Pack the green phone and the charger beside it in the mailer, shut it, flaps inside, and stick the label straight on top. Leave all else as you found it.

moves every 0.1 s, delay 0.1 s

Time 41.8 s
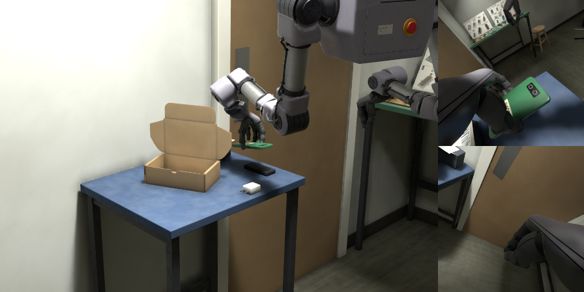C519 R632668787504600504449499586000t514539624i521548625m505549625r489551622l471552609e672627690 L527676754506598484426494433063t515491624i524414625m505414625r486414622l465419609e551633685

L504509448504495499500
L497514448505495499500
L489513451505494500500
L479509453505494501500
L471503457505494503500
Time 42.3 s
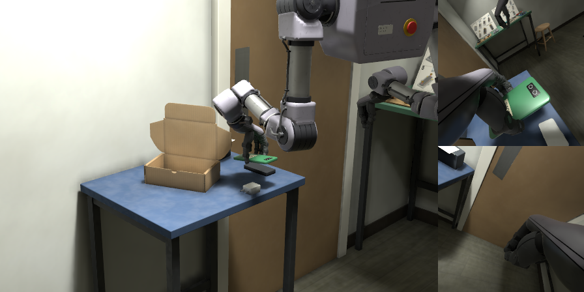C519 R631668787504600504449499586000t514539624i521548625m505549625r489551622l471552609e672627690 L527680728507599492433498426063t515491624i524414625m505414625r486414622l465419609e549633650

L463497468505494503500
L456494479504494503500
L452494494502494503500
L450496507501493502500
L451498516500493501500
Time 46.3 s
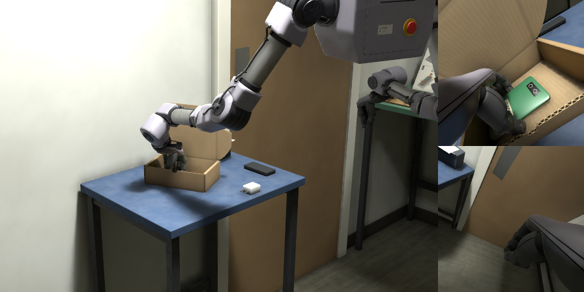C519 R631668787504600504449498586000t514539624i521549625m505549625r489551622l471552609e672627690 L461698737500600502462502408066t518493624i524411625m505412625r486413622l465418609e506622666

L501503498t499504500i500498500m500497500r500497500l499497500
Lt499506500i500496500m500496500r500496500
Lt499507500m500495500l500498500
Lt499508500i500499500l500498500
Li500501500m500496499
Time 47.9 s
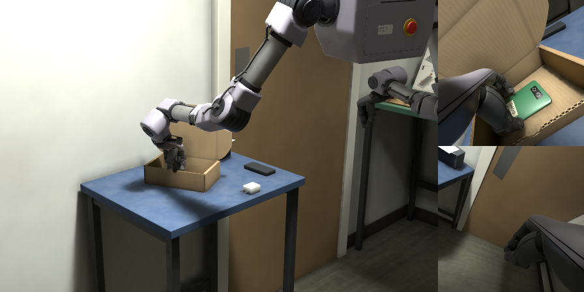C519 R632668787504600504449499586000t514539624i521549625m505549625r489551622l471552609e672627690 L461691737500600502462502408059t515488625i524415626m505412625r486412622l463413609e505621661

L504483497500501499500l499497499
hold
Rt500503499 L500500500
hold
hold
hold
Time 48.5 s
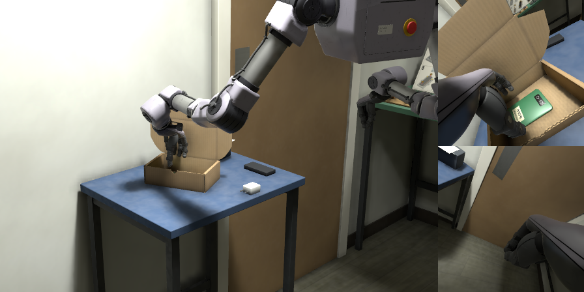C519 R631668787504600504449499586000t514539624i521549625m505549625r489551622l471552609e672627690 L462682736501600502461503408073t515497625i525409626m505409625r485409622l463409608e503619655

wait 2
L514495488500503500500t500503500i500497500m500497500r500497500l500498499
L529491477500506500500t500504500m500496500
L539494472499507500500r500497500
L542497476499508500500
L544499479499509500500l500499500
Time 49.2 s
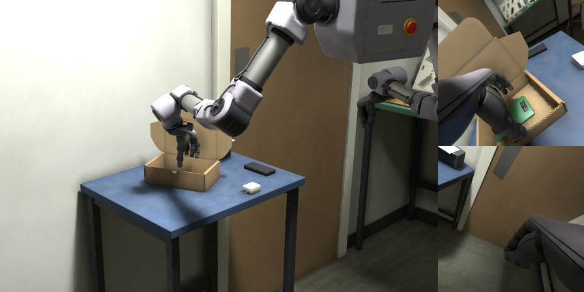C519 R631668787504600504449499586000t514539624i521549625m505549625r489551622l471552609e672627690 L475679727500600502454502411080t514501625i525406626m505406625r485406622l462407607e505618643

Ri500502500 L543500481499509500500
L543500482499509500500
Ri500502500 L544500483500509500500
L545499485500509499500
L546499487499509499500
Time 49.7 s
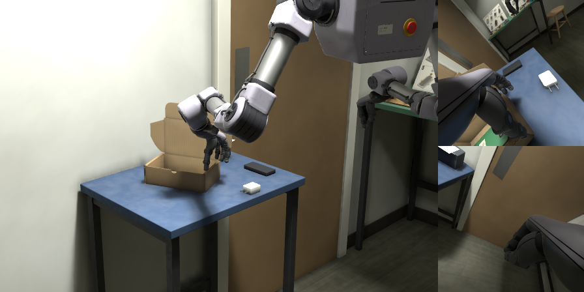C519 R631668787504600504449499586000t514539624i521548625m505549625r489551622l471552609e672627690 L498679717499600501440500420080t514501625i525406626m505406625r485406622l462406607e515617628

L545498491499509499500
L542498494500509499500
Ri500502500 L539498495500508500500
Rt501504499 L533498496499506500500
L520499499499504500500
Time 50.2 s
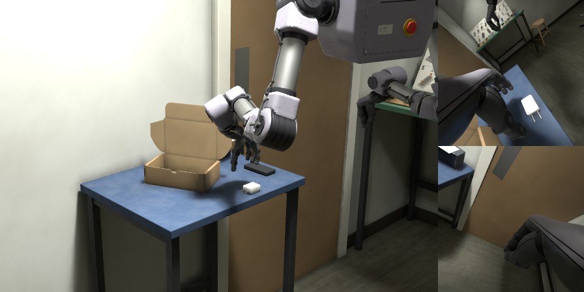C519 R631668787504600504449499586000t514539624i521548625m505549625r489551622l471552609e672627690 L520678712500600500428500431080t514501625i525406626m505406625r485406622l462406607e533623625

L507500500
hold
hold
hold
hold
L500500501
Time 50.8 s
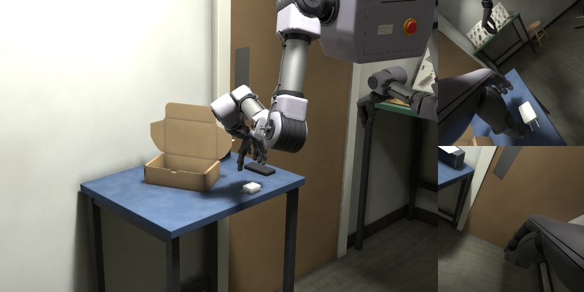C519 R631668787504600504449499586000t514539624i521548625m505549625r489551622l471552609e672627690 L524678712500600500426499432080t514501625i525406626m505406625r485406622l462406607e540625627

Rt501503499
hold
hold
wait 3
L499516499
Ri500503500 L499532498
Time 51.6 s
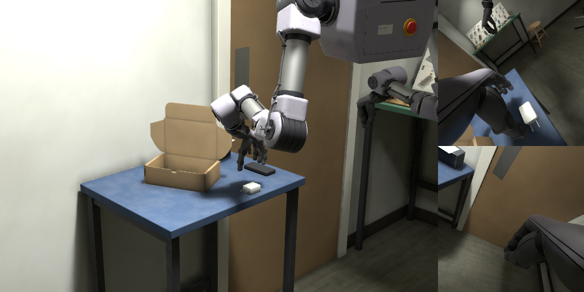C519 R631668787504600504449499586000t514539624i521548625m505549625r489551622l471552609e672627690 L524678712500600500426499432080t514501625i525406626m505406625r485406622l462406607e540625627

L500537499500499500500
L500532500
Ri500502500 L500525500
Ri500502500 L500519499
L500510500
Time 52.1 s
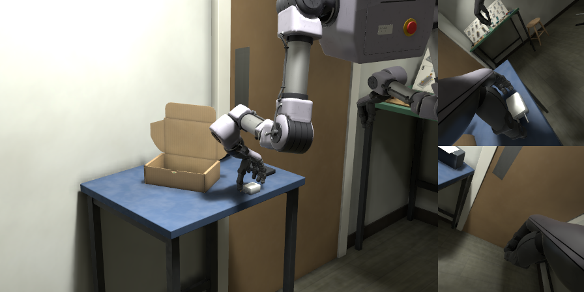C519 R631668787504600504449499586000t514539624i521549625m505549625r489551622l471552609e672627690 L523695712500600499427500432080t515501625i525406626m505406625r485406622l462406607e545628632

hold
hold
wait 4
Lt500498500i500503500m500504500r500503500l501503501
Lt500497500i500504500m500505500r500505500l501504502
Li500504500m500505500
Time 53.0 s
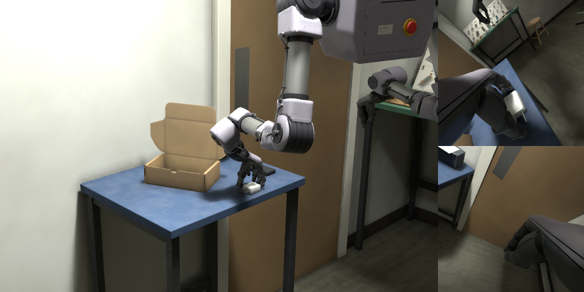C519 R631668787504600504449499586000t514539624i521549625m505549625r489551622l471552609e672627690 L523697712500600500427499432079t515501625i525407626m505406625r485406622l462407608e546628633

Lt500497500i500505500m500505500r500505500l501504501
Lt500497500i500505500m500505500r500505500l501504500
Lt500497500i500505500m500505500r500505500l501504500
Lt500497500i500505500m500505500r500505500l500501499
Lt500497500i500505500m500505500r500505500l500498498
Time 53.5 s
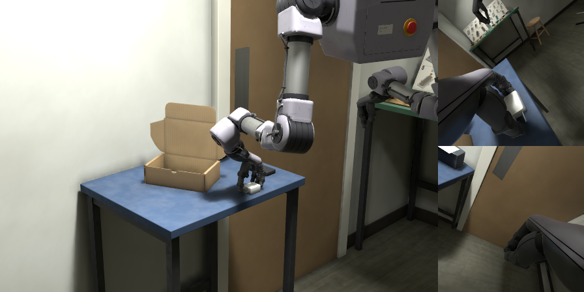C519 R631668787504600504449499586000t514539624i521549625m505549625r489551622l471552609e672627690 L523697712500600500427499432066t515496625i524414625m505415625r486414622l465418611e546628633

Lt500497500i500505500m500505500r500505500l499497498
Lt500497500i500505500m500505500r500505500
Lt500497500i500505500m500505500r500505500l500502499
Lt500496500i500505500m500505500r500505500l501505500
Li500505500m500505500r500505500l501505500
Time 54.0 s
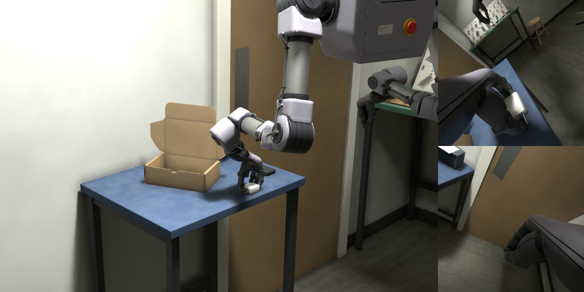C519 R631668787504600504449499586000t514539624i521549625m505549625r489551622l471552609e672627690 L523697712500600500427499432055t515492625i523422626m505422625r486422622l464417609e546628633

Lt500496500i499505500m500505500r500505500l501505500
Lt500495500i499505500m500505500r500505500l501505500
Li499505500m500505500r500505500l501505500
Lt500497500i500501500m500501500r500505500l501506500
Lt501493499i500503499m500501499l501507500
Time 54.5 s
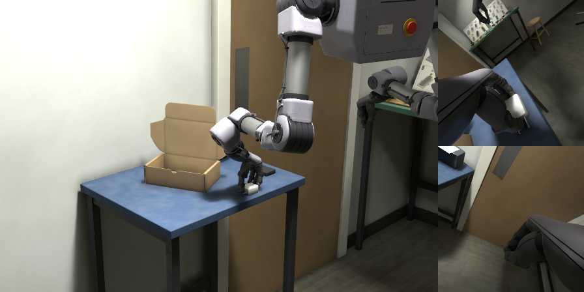C519 R631668787504600504449499586000t514539624i521549625m505549625r489551622l471552609e672627690 L523697712500600500427499432045t515488625i523428626m505428626r487430622l466426609e546628633

Lt501488499i500505499m500501499
Lt501487499m500503499
Ri500503500 Lt501487499i499508499m500506499r500501500
Li499509498r500503500l501502500
hold
Ri500502500
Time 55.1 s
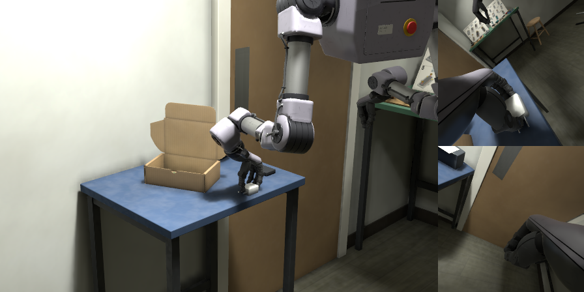C519 R631668787504600504449499586000t514539624i521549625m505549625r489551622l471552609e672627690 L523697712500600500427499432044t515487625i523428626m505428626r488434622l468433609e546628633

Ri500502500
L499493500
L498481500
L489475502500497500500
L474475504500492500500
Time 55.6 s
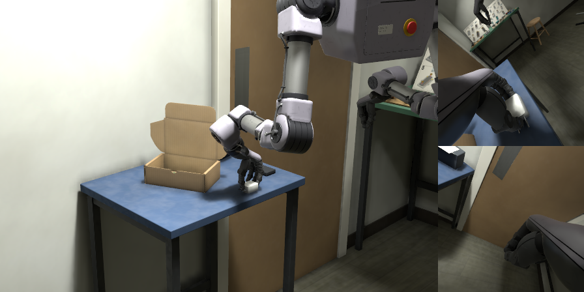C519 R631668787504600504449499586000t514539624i521549625m505549625r489551622l471552609e672627690 L523695712499600500427499432043t515487625i523429625m505428626r488436622l468434609e544627631

L463478506500488500500
L460478509500487500500
L462479512500488500500
L462479515500488500500
L461483516500488500500
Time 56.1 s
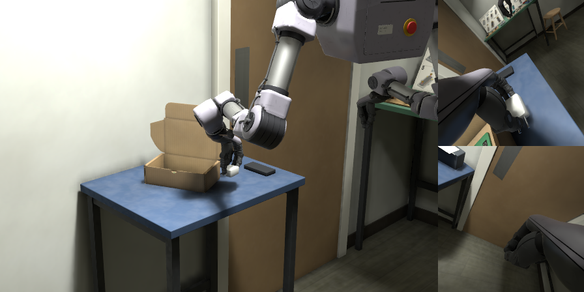C519 R631668787504600504449499586000t514539624i521549625m505549625r489551622l471552609e672626690 L506681716499600499441499419043t515487625i523429625m505428626r488436622l468434609e524621627

L459487517500488500500
L461492517501488500500
L465495515501489500500
L474498511501492500500
L488499505
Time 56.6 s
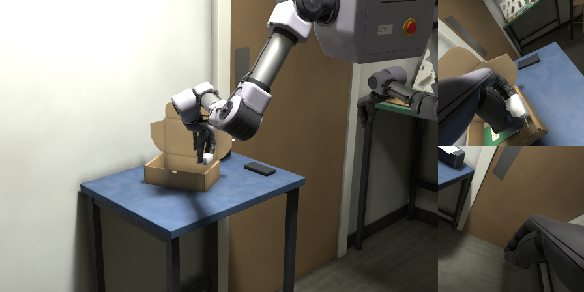C519 R631668787504600504449498586000t514539624i521549625m505549625r489551622l471552609e672626690 L485675724501600499460500408043t515487625i523429625m505428626r488436622l468434609e510617633

hold
hold
L500500500
hold
hold
hold
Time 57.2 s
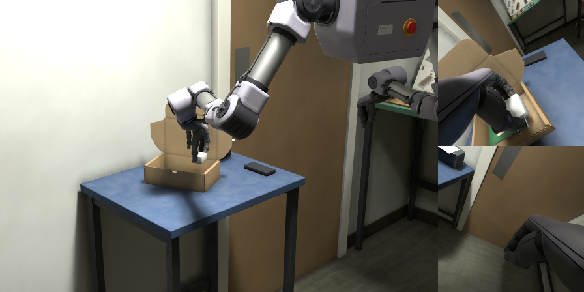C519 R631668787504600504449499586000t514539624i521549625m505549625r489551622l471552609e672627690 L482675726500600500463500407043t515487625i523429625m505428626r488436622l468434609e509617634

hold
L503511505
L505522509t500486498
L506529509
L502530503500500501500
L500530500
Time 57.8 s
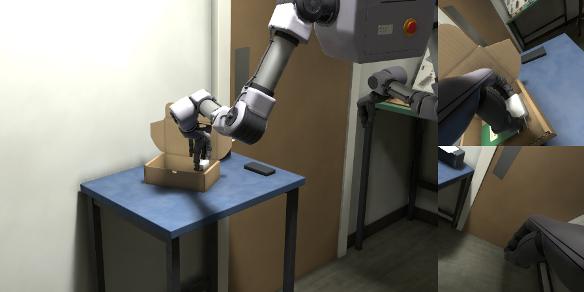C519 R632668787505600504449499586000t514539624i521549625m505549625r489551622l471552609e672627690 L484682728501600500463500407043t514487625i523429625m505428626r488436622l468434609e515622640

L500527500
L499522501
L499515500
L499508500t502487498
hold
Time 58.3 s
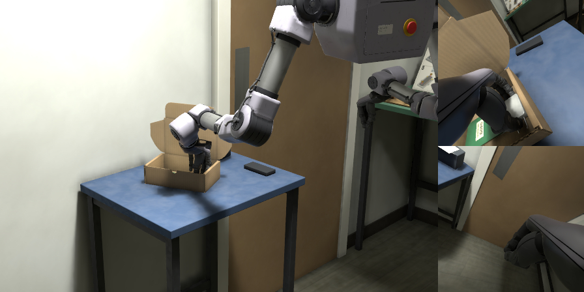C519 R631668787504600504449499586000t514539624i521549625m505549625r489551622l471552609e672627690 L483696728500600500463500407043t514487624i523429625m505428626r488436622l468434609e520626645

hold
hold
Rt500503499 Lt501490499i500505499m500504499
Lt500497500i500502500m500501500
Lt500501500i500499500m500499500
Lr500499500l500499500
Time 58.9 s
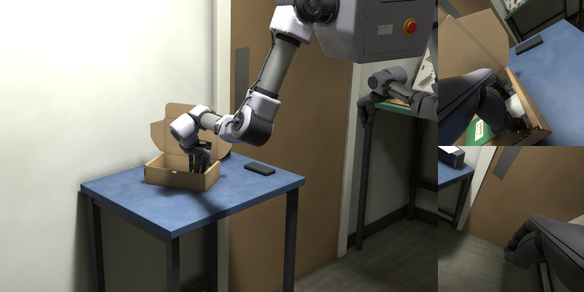C519 R631668787504600504449499586000t514539624i521549625m505549625r489551622l471552609e672627690 L483696729500600500463500407044t514487624i523429626m505428626r488436622l468434609e520626646

Lt500501500i500499500m500499500r500498500l500498500
Li500499500m500499500
Lt500503500i500497500m500497500r500496500l499496500
Lt500505500i501492500m500492500r499492500l498492500
Lt501506500i501489500m500489500r499489500l497488500
Lt501503500r499488500l498488500
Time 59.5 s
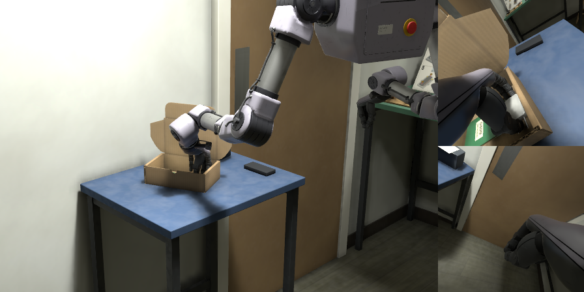C519 R631668787504600504449499586000t514539624i521549625m505549625r489551622l471552609e672627690 L483696729500600500463500407050t514491624i523425626m505425626r487433622l467431609e520626646

Lt501499500r499488500l498490500
Lt500497500
Ri500502500
Ll500499500
Lt500499500
